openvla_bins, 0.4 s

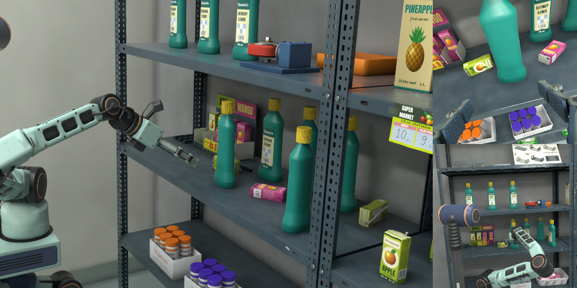R -93 36 1562, 68 46 57, 53 23 -82, 115. Base. Camera 532, 3 -97 -25

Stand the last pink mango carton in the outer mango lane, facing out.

128 128 128 128 128 128 213 105 90 128
